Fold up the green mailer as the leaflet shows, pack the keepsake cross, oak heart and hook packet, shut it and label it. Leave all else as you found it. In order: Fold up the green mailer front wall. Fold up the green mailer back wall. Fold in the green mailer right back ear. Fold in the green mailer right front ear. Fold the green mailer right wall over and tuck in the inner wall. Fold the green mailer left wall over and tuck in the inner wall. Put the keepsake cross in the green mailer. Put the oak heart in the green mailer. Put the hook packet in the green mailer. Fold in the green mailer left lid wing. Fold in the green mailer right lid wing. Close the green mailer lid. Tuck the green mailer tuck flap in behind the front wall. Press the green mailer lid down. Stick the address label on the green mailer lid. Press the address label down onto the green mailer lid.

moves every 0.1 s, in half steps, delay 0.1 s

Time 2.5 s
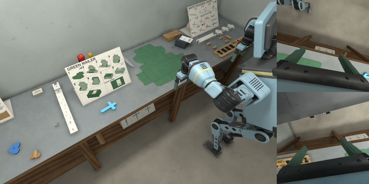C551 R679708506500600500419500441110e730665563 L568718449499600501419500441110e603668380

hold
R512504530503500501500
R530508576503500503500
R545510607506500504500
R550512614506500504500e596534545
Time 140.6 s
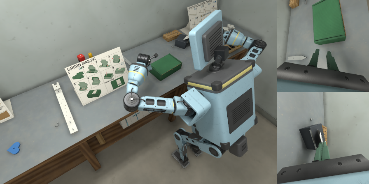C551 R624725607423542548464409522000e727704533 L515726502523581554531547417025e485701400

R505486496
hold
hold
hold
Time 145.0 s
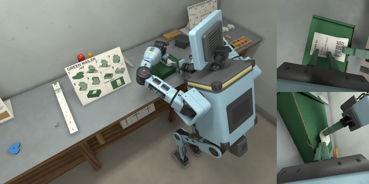C551 R565740524443542571474409533000e635682542 L550741533529593524562501422028e503697450

R502496495 L499520498
R514492480
R529488469497498499500e499472490
R539472491488500489500e541454503
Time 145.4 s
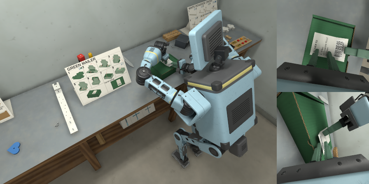C551 R566739522443542571474409533010e634682542 L550741533529592525562502422028e503697449

R544454517477500482500e591450518 L499518498
R542452530477500482500 L500504500
R534462533482500485500 L500492500494500502500
R529466530485500488500 L506490504489500510500
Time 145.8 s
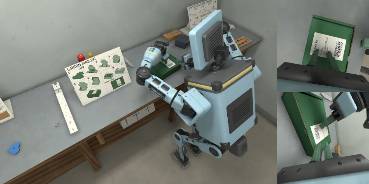C551 R575731524448556565465417543010e649672544 L550741533529593524562501422028e503697449

R532464531483500489510e580500513 L511494509484500520500
R545468544483500487500 L517500513479500526500
R553476556480500484515e599522512 L515500514480500528500
R554478558477500482500e593524506 L515500512480500528500
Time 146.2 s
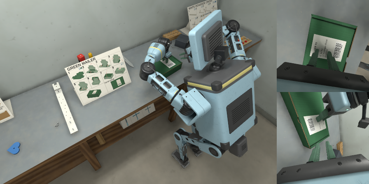C551 R583724531454568557457427553020e667672547 L552740535517598513562500422028e511692457

R556476557477500482510e582522499 L512502511481500525500
R556476557480500484500e570530501 L509512508488500515500
R556476557480500484509e555532500 L503522503496500506500
R556478557479500482500e543520496 L500524500
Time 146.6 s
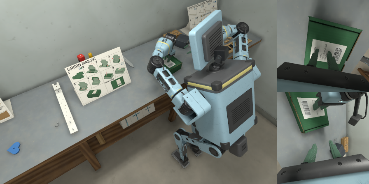C551 R594719544463582544449442564041e686678548 L555741537501600500562500421028e523689466

R552478554480500484500e535508492 L499524498
R533486535488500489500e521502495
L499522498
L499504498
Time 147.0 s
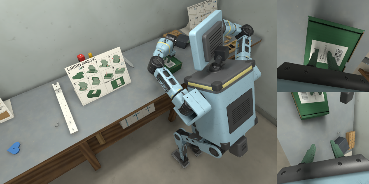C551 R605714554473590533443457570050e694680547 L555742537499600502562502422029e523689466

L502486495
L521484469
L539494448
L531512460
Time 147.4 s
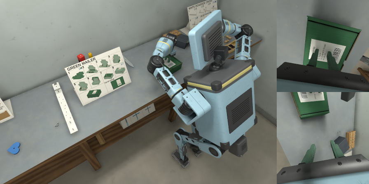C551 R604714555473591533443458570050e694680547 L557740535500600500562500421028e522688465

L512520485
L501524497
L500522500
hold
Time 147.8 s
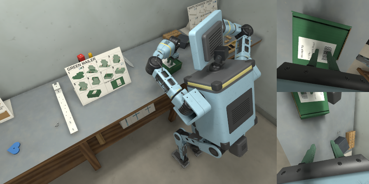C551 R604714554473590533443457570050e694680547 L561742529499600501562501422028e520688464

L498518501
L498502501
L496484499
L480482486
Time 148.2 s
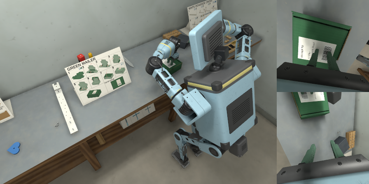C551 R604714554473590533443457570050e694680547 L561742529499600501562501421028e520688464

L468494473e470490474
L474512479
L489520493
L500524500
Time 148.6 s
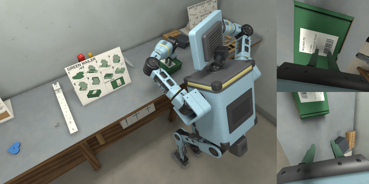C551 R604714554473590533443457570050e694680547 L556741525500600500562500421028e515687460

L500522500
hold
hold
hold
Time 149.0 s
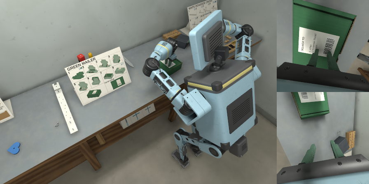C551 R605714554473590533443457570050e694680547 L556742525499600502562502422028e515688460

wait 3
R498502505
R498502507
R498502505
hold
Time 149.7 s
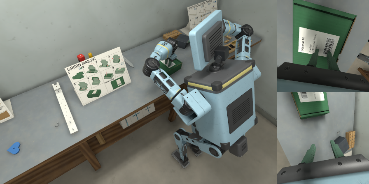C551 R604714555473590533443457570050e694680547 L556742525499600502562502422028e515687460

hold
L497482497500500494505
L491442492504500488511
L482410485509500484500
L474410475509500484505
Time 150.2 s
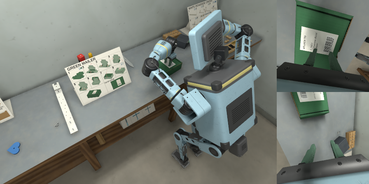C551 R604715555473591533443458570050e694681547 L555737525503600503562501422039e513686457

L462428462510500486500
L450448452510500486505
L437462441510500486500e439502413
L436474435510500486506e444506409
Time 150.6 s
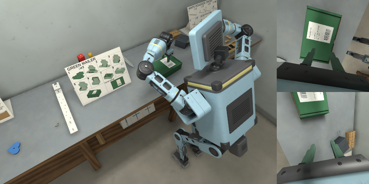C551 R604714555473590533443457570050e694680547 L547721517514598512562500422049e503682444

L437482435508500487500
L436484435508502487505
L434486436510500486500
L439486439508500487500
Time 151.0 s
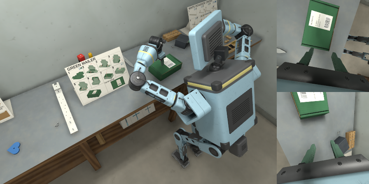C551 R604714555473590533443457570050e694681547 L533716503524595519562500421060e492686424

L462492462504500492500
L488498489501500497500
hold
hold
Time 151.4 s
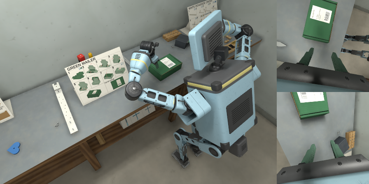C551 R604714555473590533443457570050e694680547 L524714494530593523562500421060e488689412

L522510528496500506495
L545520558491500511490e524476576
L556526572490500514500
L554524572492500513495
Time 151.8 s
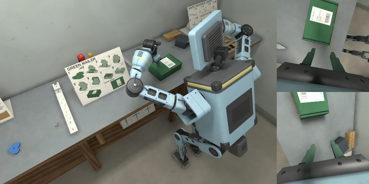C551 R604714555473590533443457570050e693680547 L529716500526594520562500421050e490687420

L553524568491500511500
L553524568491500511495
L553524568492500513500
L553524568492500513495
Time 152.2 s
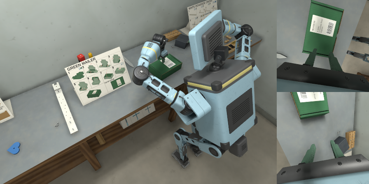C551 R604714555473591533443457570050e693680547 L541721516517598513562500421040e499684440

L552528567492500513500
L552534565491500511495
L546546560491500511500
L538554550492500513500
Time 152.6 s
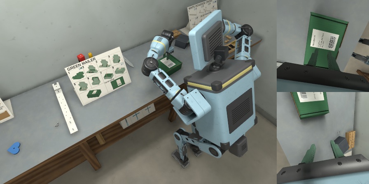C551 R604714555473591533443457570050e693680547 L552728531508600506562500421030e515684458

L526554533493500511500
L515546518496500508500e531512523
L505538509
L501532504500500500497
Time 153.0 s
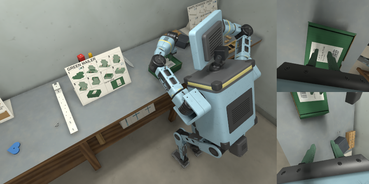C551 R604715555473591533443457570050e693680547 L558739538500600500562500421030e526688468

L498526501500500500497
L498522501
hold
L497520499
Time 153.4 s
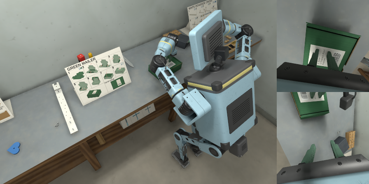C551 R604714554473590533443457570050e694680547 L559742539499600501562501421027e527689469

L497502499
L502486495
L522484471
L539494447
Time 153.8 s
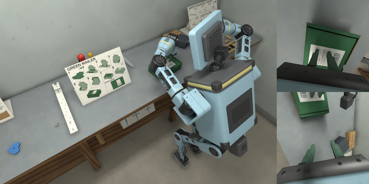C551 R604715555473591533443458570050e694681547 L559741539499600500562500421027e527689469

L530510458
L510520486
L500524500
L500522500
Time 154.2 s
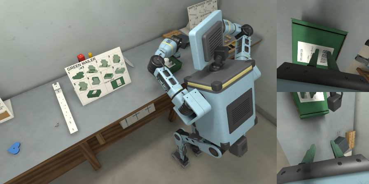C551 R604714555473590533443457570050e694680547 L564742531499600500562500421027e523688466

hold
hold
hold
L495480498502500489509
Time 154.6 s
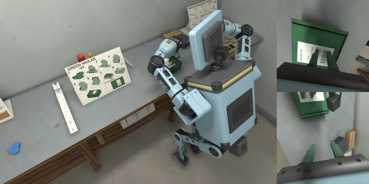C551 R604714555473590533443457570050e694680547 L564742531499600501562502421027e523688466

L489440491510500480517
L478408484516500478500
L474406473516500480508
L464416464514500480500
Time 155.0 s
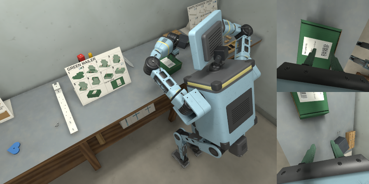C551 R604714555473590533443457570050e694681547 L561729529511599510562501421051e516685460

L453428457514500478508e437488427
L448436452514500478500e436496418
L450442452512500481500e444504422
L470464468509500489500
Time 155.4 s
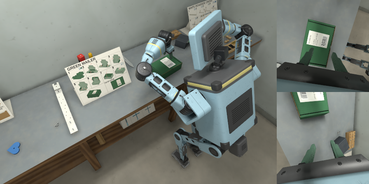C551 R604714555473590533443457570050e694681547 L551713519526594521562500422060e503683444

hold
hold
L501502502
hold
